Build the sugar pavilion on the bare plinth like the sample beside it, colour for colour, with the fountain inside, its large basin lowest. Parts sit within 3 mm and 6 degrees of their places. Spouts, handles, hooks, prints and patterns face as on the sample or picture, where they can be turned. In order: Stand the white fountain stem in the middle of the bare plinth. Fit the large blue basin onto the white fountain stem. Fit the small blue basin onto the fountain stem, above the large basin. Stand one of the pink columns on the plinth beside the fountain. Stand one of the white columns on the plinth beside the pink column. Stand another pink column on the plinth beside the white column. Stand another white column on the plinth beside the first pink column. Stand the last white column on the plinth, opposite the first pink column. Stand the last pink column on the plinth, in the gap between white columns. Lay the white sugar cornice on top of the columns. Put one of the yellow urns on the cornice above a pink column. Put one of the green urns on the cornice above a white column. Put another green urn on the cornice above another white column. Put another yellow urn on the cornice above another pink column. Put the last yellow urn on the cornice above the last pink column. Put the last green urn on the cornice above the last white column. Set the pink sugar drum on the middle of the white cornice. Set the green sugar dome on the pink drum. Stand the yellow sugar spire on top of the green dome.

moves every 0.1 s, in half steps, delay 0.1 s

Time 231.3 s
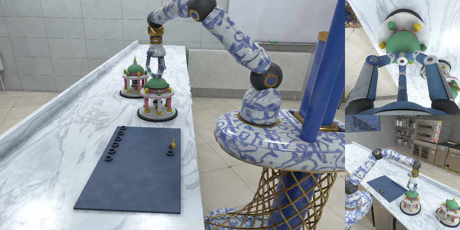C524 R485574536503600499433503574018t500483646i515508646m486508646e526497468

R500508500
R500504500
R500502500
hold
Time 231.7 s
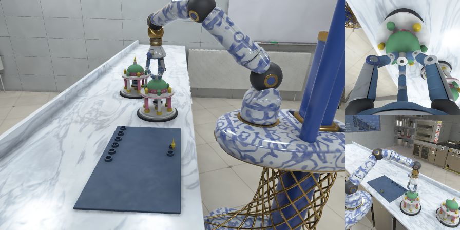C524 R485576536503600499433503574018t500483646i515508646m485508646e526497468

hold
Rt500507497i494496497m507495496
Rt500502499i498499499m502498499
Rt500499500i501500500m499500500
Rt500499500i501500500m499500500
Rt500498500i502501500m499501500
Rt500498500i502501500m498501500
Rt500495500i505503500m494503500
Rt500495500m495503500
Rm496503500
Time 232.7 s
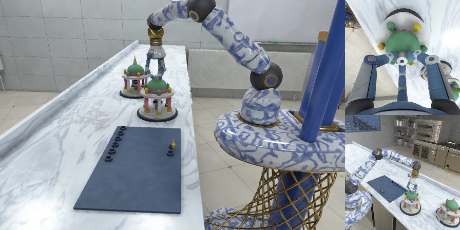C524 R485576536503600499433503574028t500477647i519510646m481510647e526497468

Ri502502501
hold
R502488500
R503474496e501496494
